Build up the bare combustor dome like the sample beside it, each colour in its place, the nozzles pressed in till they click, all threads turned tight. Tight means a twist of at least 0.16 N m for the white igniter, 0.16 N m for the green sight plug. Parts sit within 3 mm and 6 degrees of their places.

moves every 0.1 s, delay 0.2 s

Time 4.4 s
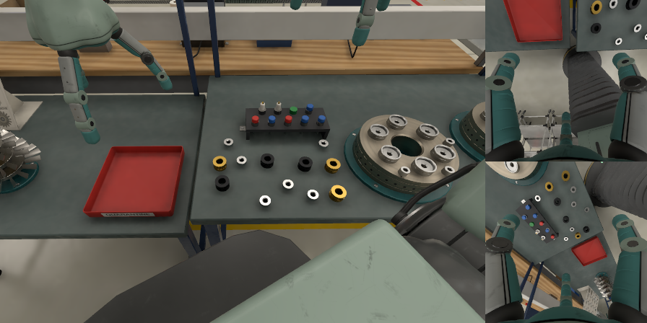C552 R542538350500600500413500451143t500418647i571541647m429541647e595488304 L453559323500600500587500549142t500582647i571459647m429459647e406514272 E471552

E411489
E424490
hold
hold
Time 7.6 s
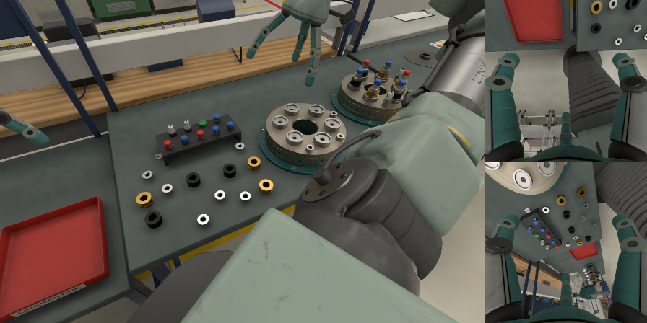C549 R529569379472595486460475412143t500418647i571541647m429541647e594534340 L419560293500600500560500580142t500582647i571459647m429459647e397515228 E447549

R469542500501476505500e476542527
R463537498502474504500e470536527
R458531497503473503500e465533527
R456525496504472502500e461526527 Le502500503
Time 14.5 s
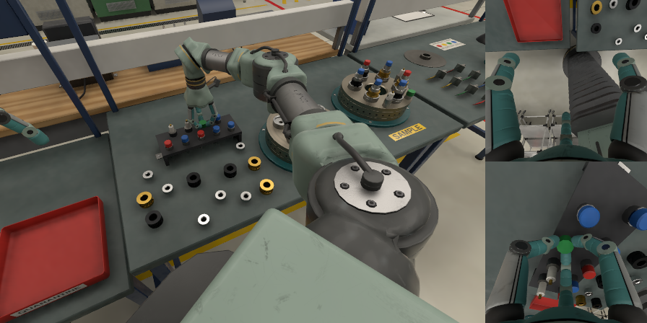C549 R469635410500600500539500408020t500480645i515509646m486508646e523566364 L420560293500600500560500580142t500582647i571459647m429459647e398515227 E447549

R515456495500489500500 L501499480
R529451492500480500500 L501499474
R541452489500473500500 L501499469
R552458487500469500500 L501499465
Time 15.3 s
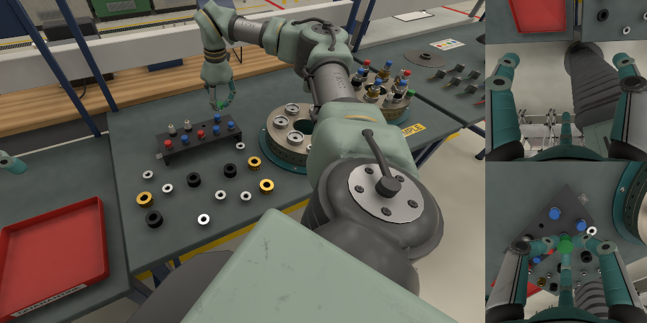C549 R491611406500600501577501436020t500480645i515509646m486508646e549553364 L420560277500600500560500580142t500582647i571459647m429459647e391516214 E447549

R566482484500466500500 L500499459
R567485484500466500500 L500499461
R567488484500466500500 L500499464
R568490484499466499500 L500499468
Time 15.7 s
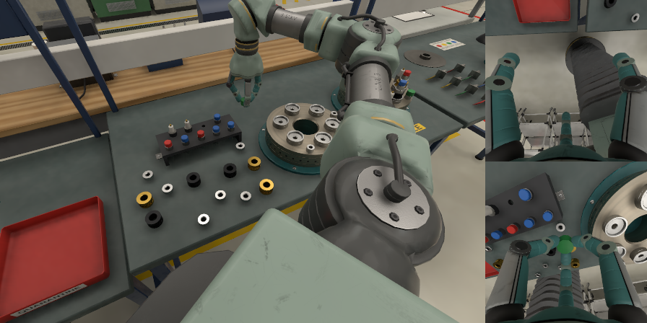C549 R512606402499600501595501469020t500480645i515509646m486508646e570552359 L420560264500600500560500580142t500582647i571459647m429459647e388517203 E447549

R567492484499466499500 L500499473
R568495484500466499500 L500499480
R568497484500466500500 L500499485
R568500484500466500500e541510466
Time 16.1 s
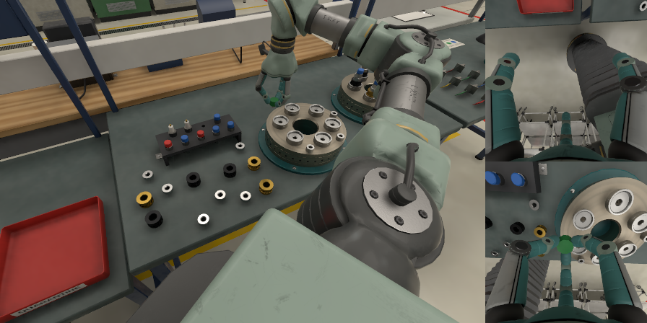C549 R534603397499600500600501507020t500480645i515509646m486508646e586555350 L419560255500600500560500580142t500582647i571459647m429459647e386517195 E447549

R568502484500466500500e537509467
R567505485500466500500t500519490m524488484e535508465
R566509485500466499500e532505465
R565514485500466499500e530503464
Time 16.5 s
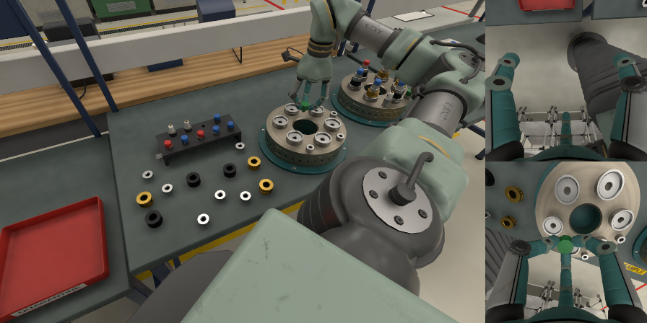C549 R557604393499600500590501544020t500480645i515509646m486508645e600558338 L419560253500600500560500580142t500582647i571459647m429459647e386518194 E447549

R562520485500466499500e526503466
R553526487500471500500
R541530490500477500500
R526529493500486500500
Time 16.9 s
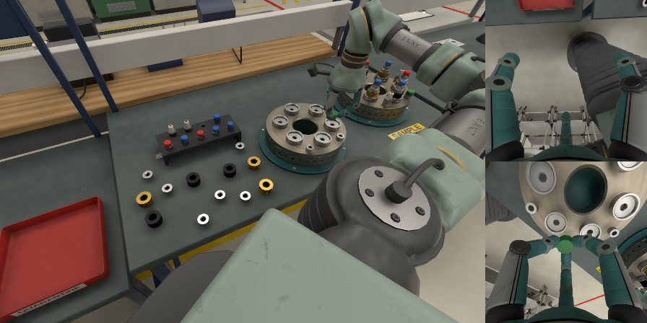C549 R577611389500600500568501574020t500480645i515509646m486508645e609560326 L419560253500600500560500580142t500582647i571459647m429459647e385518194 E447549

R513524496
R505515498
R501506498
hold
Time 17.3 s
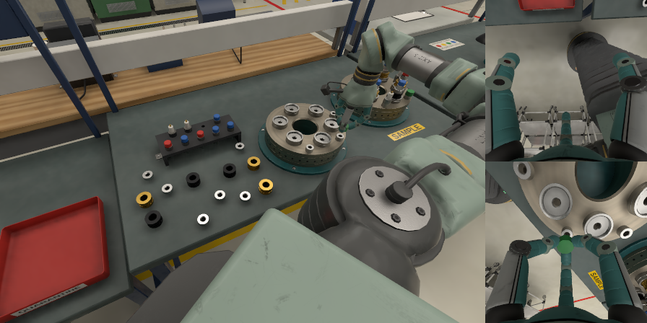C549 R583620387500600499558501581020t500480645i515509646m486508645e611562323 L419560254500600500560500580142t500582647i571459647m429459647e385518194 E447549

hold
hold
hold
hold
hold
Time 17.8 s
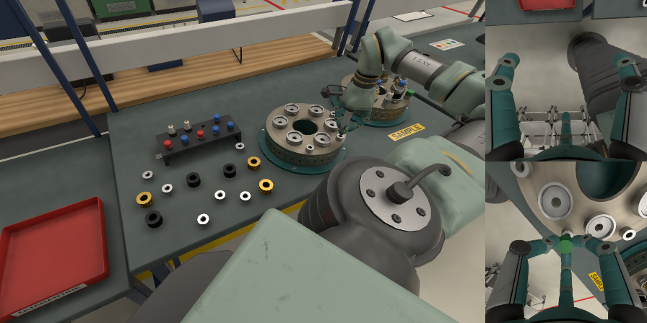C549 R583620387500600499558501581020t500480645i515509646m486508645e612562322 L419560254500600500560500580142t500582647i571459647m429459647e385518194 E447549

L501498497
hold
hold
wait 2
R500499499 L500499498
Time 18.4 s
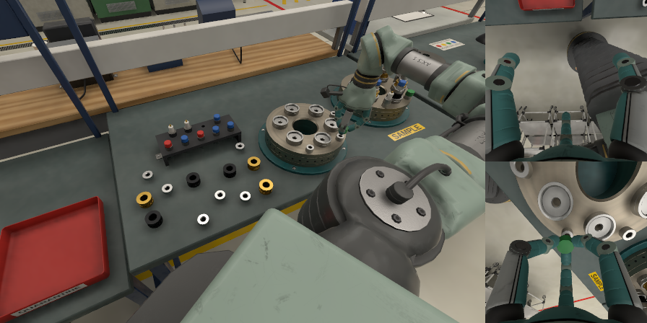C549 R583620387500600499558501581020t500480645i515509646m486508645e611562323 L419560253500600500560500580142t500582647i571459647m429459647e385518194 E447549

R501500500
R501501502
R501502501
R501503500
R501504499
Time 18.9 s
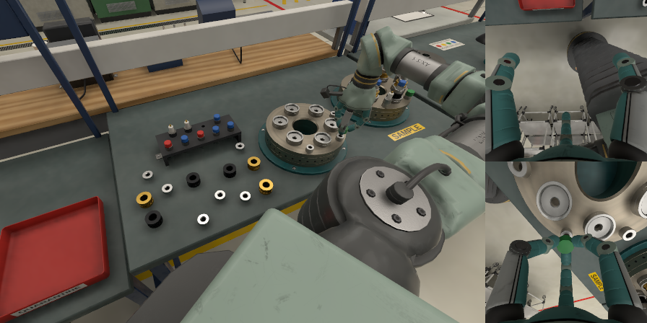C549 R584621388500600499558501581020t500480645i515509646m486508645e611562323 L419560253500600500560500580142t500582647i571459647m429459647e385518194 E447549

R500504499
R500504499
R500504498
R500504499
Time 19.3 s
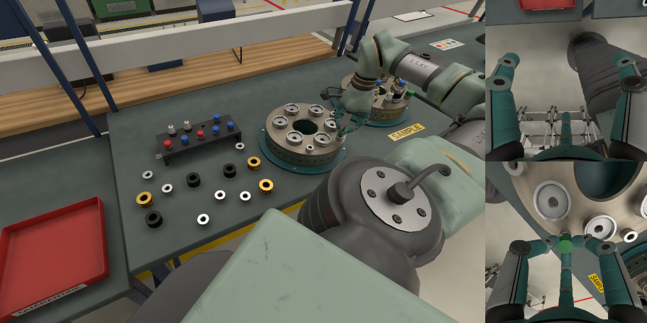C549 R584623388500600499558501581020t500480645i515509646m486508645e611562323 L419560253500600500560500580142t500582647i571459647m429459647e385518194 E447549

R500504498501504500500e499507501
R501502498500524500500e499512499
R501500498500548500500
R501500498500566500500e497515502
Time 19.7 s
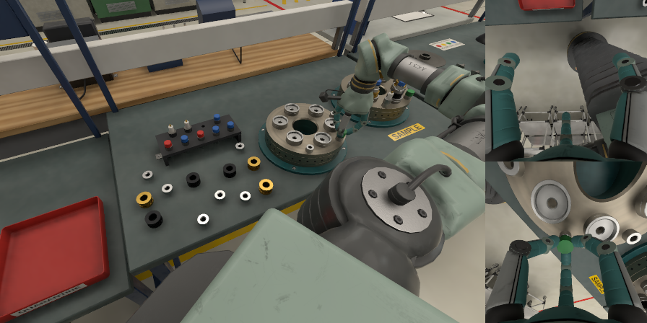C549 R584625388500600500563500577020t500480645i515509646m486508645e611564323 L419560253500600500560500580142t500582647i571459647m429459647e385518194 E447549

R501500498500574500500e497519500
R500500498500577500500
R500500499500578500500e495521501
R500500499500578499500
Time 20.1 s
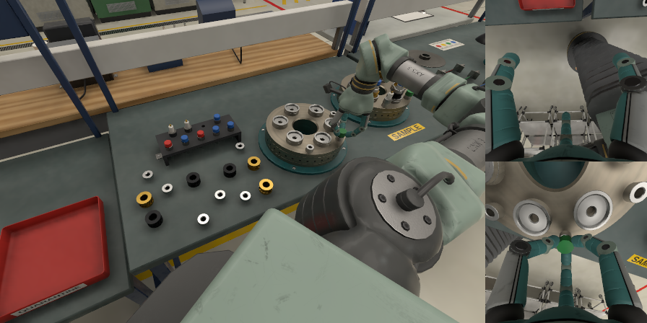C549 R584625388499600500599501511020t500480645i515509646m486508645e611570323 L419560253500600500560500580142t500582647i571459647m429459647e386518194 E447549

R500500499500578499500e494521501
R500500499500578499500
R501500499500578500500e492523502
R501500499500576500500
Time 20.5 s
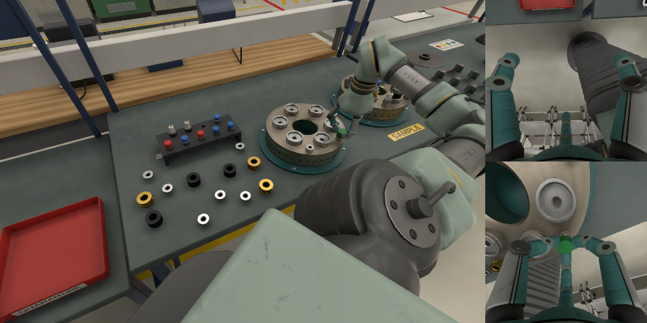C549 R584625388500600500572500430020t500481645i515509646m486508646e609576323 L419560253500600500560500580142t500582647i571459647m429459647e386518194 E447549

R501500499500574500500e495513502
R501500499500572500500
R501500499500571500500e499501501
R501500499500571500500e500498501
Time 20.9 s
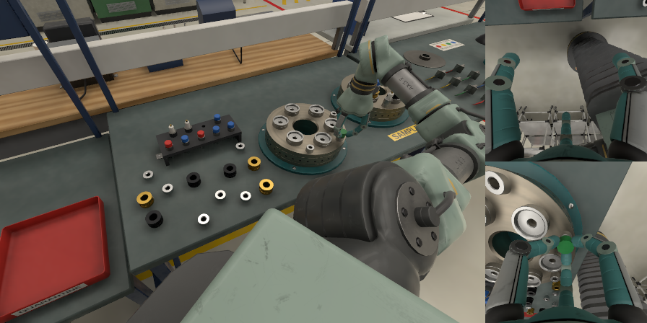C549 R584625388500600500496500400020t500481645i515509646m486509646e608581323 L419560253500600500560500580142t500582647i571459647m429459647e386517194 E447549

R501500499500571500500
R501500499500572500500e499499502
R501500499500573500500e499499502
R501500499500574500500e500497502
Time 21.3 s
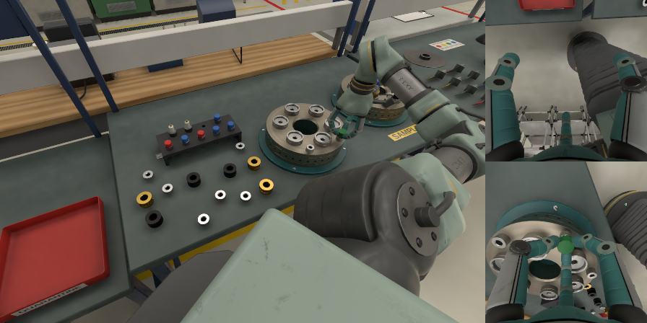C549 R583625388500600500425500433020t500481645i515509646m486509646e608581323 L419560253500600500560500580142t500582647i571459647m429459647e386517194 E447549

R501500499500574500500
R501500499500574500500t501519490i473485482m523487485e499501502
R501500499500574500500
R501500499500574500500e499499502
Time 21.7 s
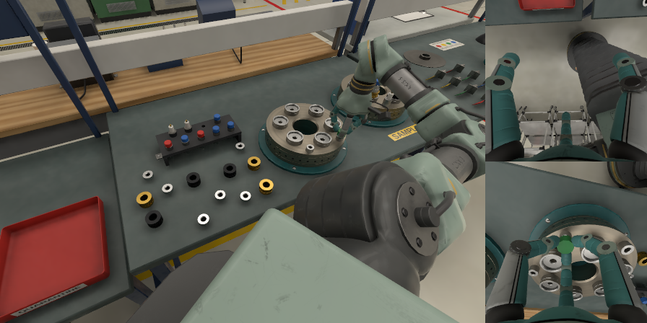C549 R583625388500600500401500510020t500481645i515509646m486509646e607581323 L419560253500600500560500580142t500582647i571459647m429459647e386517194 E447549

R502500499500575500500e500499500
R502500498500572500500e501495501
R501500498500560500500e502494500
R501500498500544500500e502494500
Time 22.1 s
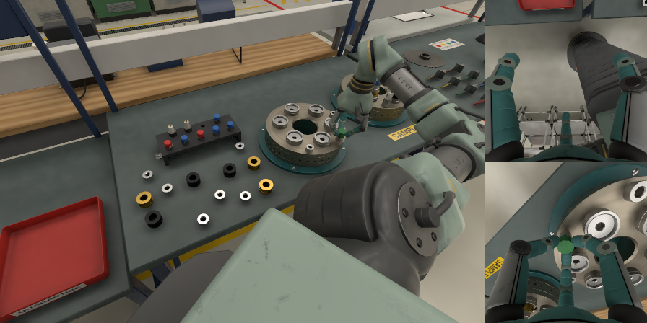C549 R583625388500600500441500581020t500481645i515509646m486509646e607580323 L419560253500600500560500580142t500582647i571459647m429459647e386517194 E447549

R501499498500526500500
hold
hold
R500499498500501500500
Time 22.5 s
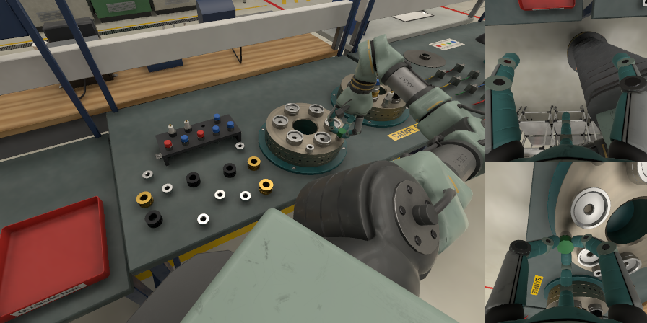C549 R583625388500600500476500597020t500481645i515509646m486509646e608579323 L419560253500600500560500580142t500582647i571459647m429459647e386517194 E447549

hold
hold
Rt501510496i485492492m513493494e501496500
R500498498t500499500i499500500m501500500
R500499498t500498500i501501500m499501500
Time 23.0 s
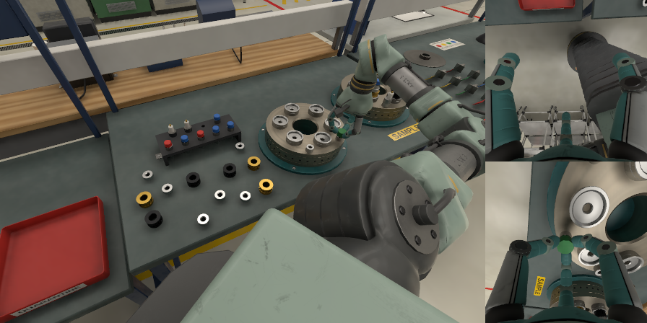C549 R583625388500600500477500597020t500480645i515509646m486509646e608578323 L419560253500600500560500580142t500582647i571459647m429459647e386517194 E447549

R500500498500496500500t500497500i502501500m498501500e501493502
R500500498500477500500e503489500
R500499497500454500500
R500498497500436500500t500501499m499500499
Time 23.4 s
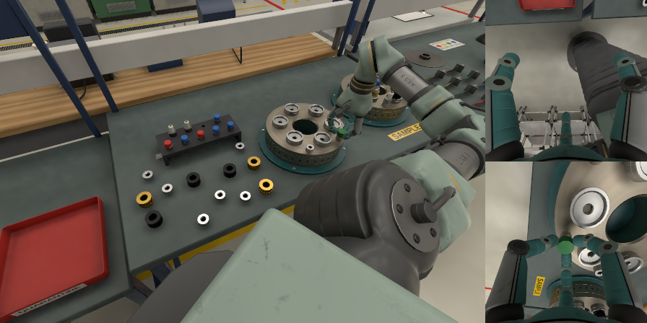C549 R583625388500600500471500596026t500477645i518511646m483510646e609576323 L419560253500600500560500580142t500582647i571459647m429459647e386518194 E447549

R500498497500428500500t500502500e504480501
R500498498500426500500m500500499
R500498498500425501500e502483502
R500498498500424501500
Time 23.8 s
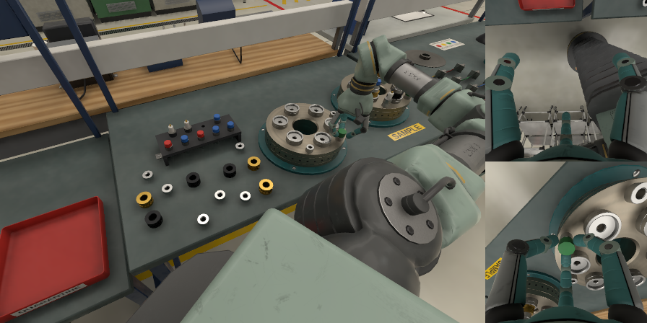C549 R583625387500600500413500550027t500479645i518511646m482510646e610570322 L419560253500600500560500580142t500582647i571459647m429459647e385518194 E447549

R500498499500424501500m502500500e501484502
R500498499501425500500
R500498499501425500500e500484503
R500498498501425500500m502500499
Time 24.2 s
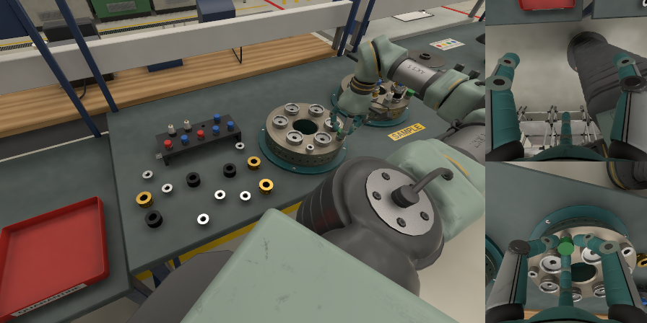C549 R583625387500600499405499468026t500479646i518511646m482511646e611564323 L419560253500600500560500580142t500582647i571459647m429459647e386517194 E447549

R500498498500424500500m502500499e499486503
R501498498500425500500
R501498499500425500500e499488502
R501499499500425500500
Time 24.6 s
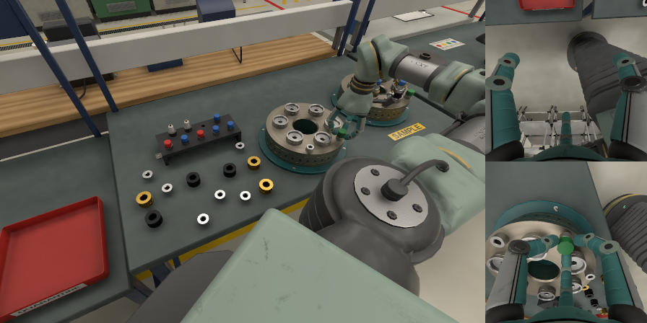C549 R583625387500600500462500408026t500479646i518511646m483511645e611559323 L419560253500600500560500580142t500582647i571459647m429459647e386517194 E447549

R500499499500424500500e499490503
R500498499500424500500
R500498498500424500500
R500498498500425500500e498489503
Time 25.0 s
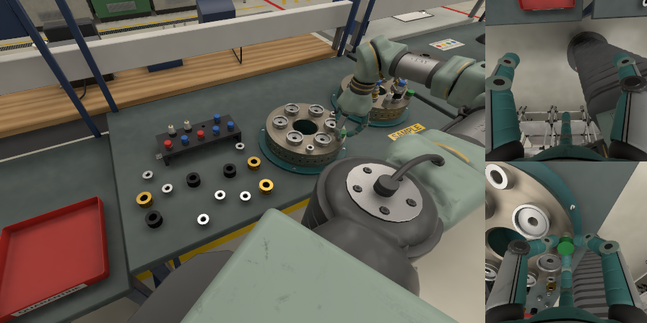C549 R583625388500600499544499410026t500479646i518511646m483511645e611555324 L419560253500600500560500580142t500582647i571459647m429459647e386518194 E447549

R500498498500425500500 Le499503503
R500499499500425501500
R500499499500428501500m500500501
R500498499500448501500
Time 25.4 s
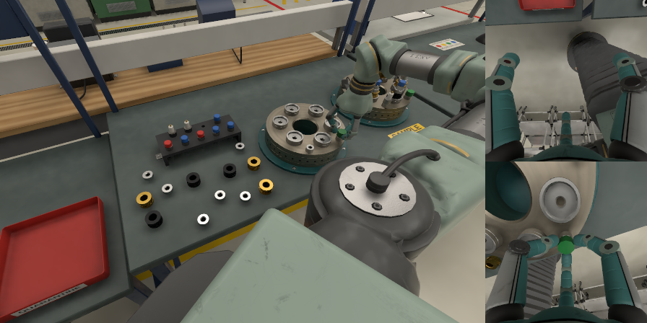C549 R583625387501600500597499474026t500479646i518511646m484511645e611551324 L419560253500600500560500580142t500582647i571459647m429459647e385518194 E447549

R500498498501471500500
Rm500499500
Rm500499499
hold
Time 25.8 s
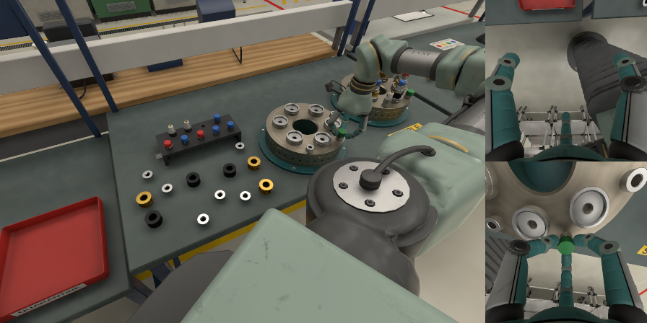C549 R583625387500600500598500519026t500479646i518511646m483511646e610548324 L419560253500600500560500580142t500582647i571459647m429459647e385518194 E447549

hold
R500498499500501500500t500503501m503498501
R500497499500502500500m502498501
R500497499500503500500t500501501m503498501
R501498499500504500500t500506497i491494496m508495495
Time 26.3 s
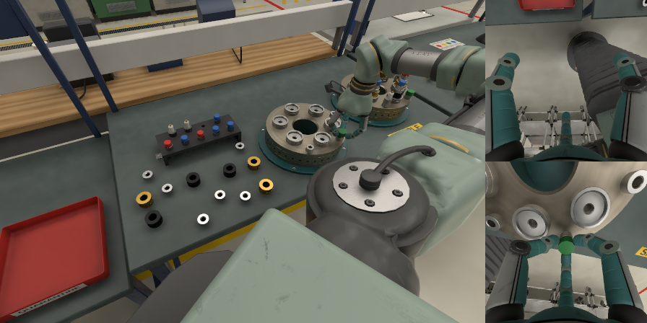C549 R583625387500600500598500519025t500480647i518511646m483510647e610548324 L419560253500600500560500580142t500582647i571459647m429459647e385518194 E447549

R501498499500507500500t500514492i481489489m518489488
R500498499500514500500t500520488i474485483m525485481e500506501
R500498499500533500500t500517491i478488487m522488486
R500497499500553500500t500519490i476488485m523486484
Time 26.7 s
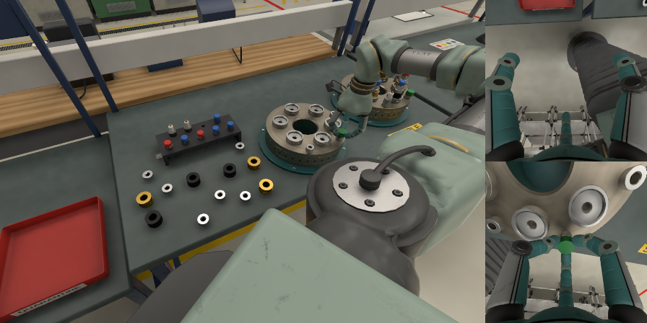C549 R584625387500600500599500512021t500481646i516509645m485509646e610549324 L419560253500600500560500580142t500582647i571459647m429459647e385518194 E447549

R500497499500568500500e500511501
R500497499500575500500t500516492i479490488m520488487
R500497499501577500500t500512494i483492491m516490490
R501497499501578500500t500514493i481490490m519489488e501512500
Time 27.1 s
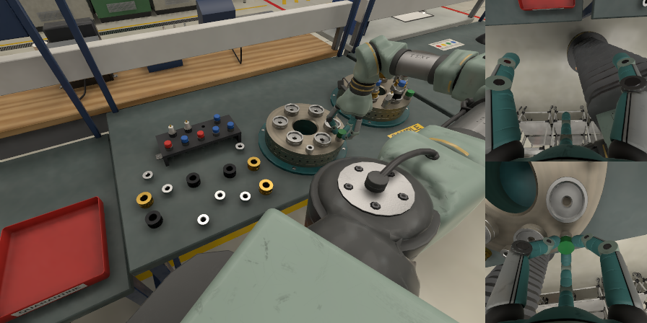C549 R583625387500600499585499448021t500482645i516509645m485509646e611552324 L419560253500600500560500580142t500582647i571459647m429459647e385518194 E447549

R501497499500578500500t500517492i479489488m522487486
R501497499500578500500t500519490i476488485m524486483e499515500
R501497499500578500500
R501497499500578500500e499515501
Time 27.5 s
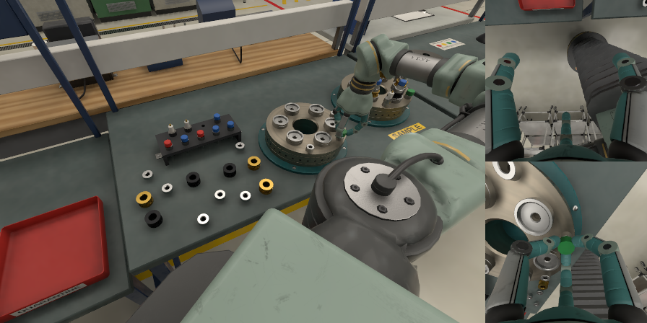C549 R583625388500600500515500401021t500482645i516509645m485509646e611555323 L419559253500600500560500580142t500582647i571459647m429459647e385518194 E447549

R501497498500578500500t500518490
R501497498500578500500e499516500
R501497498500578500500
R501497498500578500500e498518500
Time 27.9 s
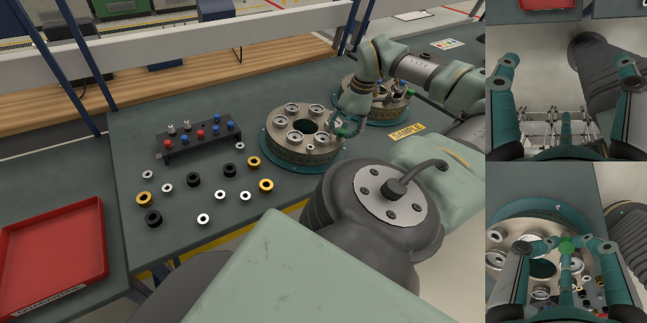C549 R583625388500600500433499425021t500482645i516509645m485509646e611560323 L419559253500600500560500580142t500582647i571459647m429459647e385518194 E447549

R501497498500578500500
R501497498500578500500e497520500
R500497498500578500500
R500497498500578500500
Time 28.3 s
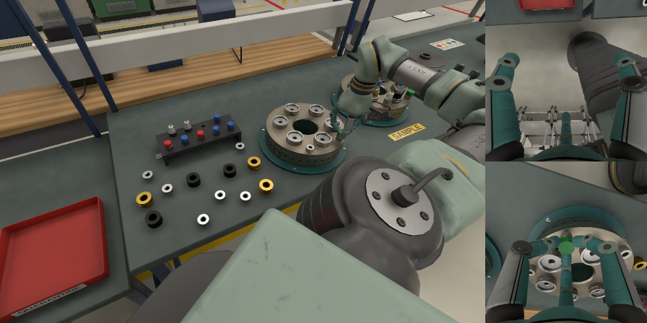C549 R584625387499600500400499504021t500482645i516510645m485509646e611567322 L419560253500600500560500580142t500582647i571459647m429459647e385518194 E447549

R500497498500578500500e495519502
R500497498500576500500
R500497498500563500500
R500497498500547500500
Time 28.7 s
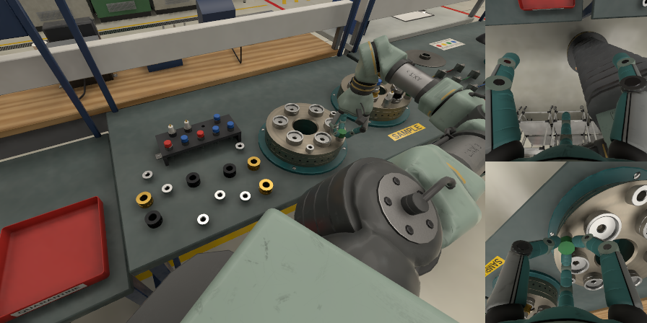C549 R583625387500600500439499579021t500482645i516509645m485509646e610573322 L419560253500600500560500580142t500582647i571459647m429459647e385518194 E447549

R500497498500528500500t500515492i479489488m521486486
Rt500512495i484492492m517489490
hold
Rt500512494
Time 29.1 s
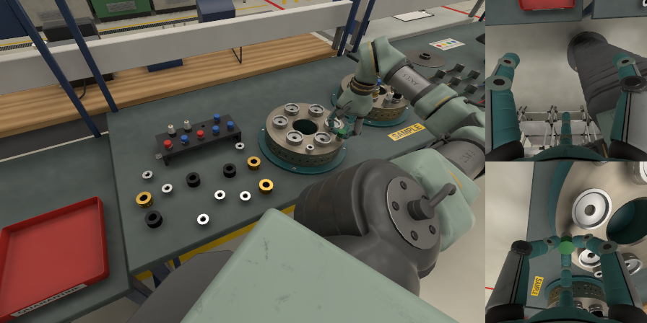C549 R583625387500600500477500597021t500482645i516509646m485509646e609575322 L419560253500600500560500580142t500582647i571459647m429459647e385518194 E447549

Rm517489489
hold
Rt500506497i491496496m509494495
R500496498t500500501i499500500m501500500
Rt500499500i501501500m499501500
R500497498t500497500i502501500m498501500
R500498498500487500500i502501499m498501499e499499502
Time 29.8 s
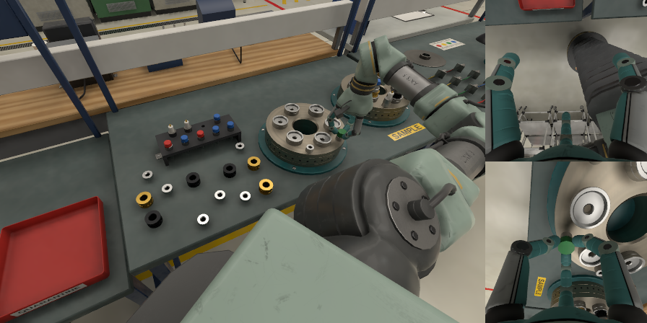C549 R583625387500600500478500598024t500480646i517510646m483510646e609575322 L419560253500600500560500580142t500582647i571459647m429459647e385518194 E447549

R500499498500465500500
R500499498500443500500
R500498499500431500500i501500500m499500500e503484501
R500498499500426500500t500499500i501501501m498501501
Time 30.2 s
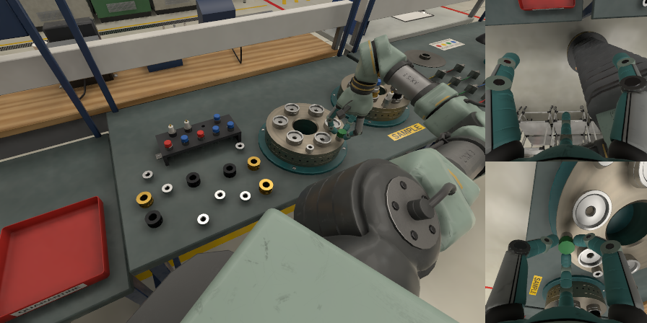C549 R583625387500600500458500591028t500478646i519511645m481511646e610573322 L419560253500600500560500580142t500582647i571459647m429459647e385518194 E447549

R500498499500425500500t500498500i501501501
R500498498500425500500i501501501e502481502
R500498498500425500500i501500500
R500498498500425500500i501500500e501485501
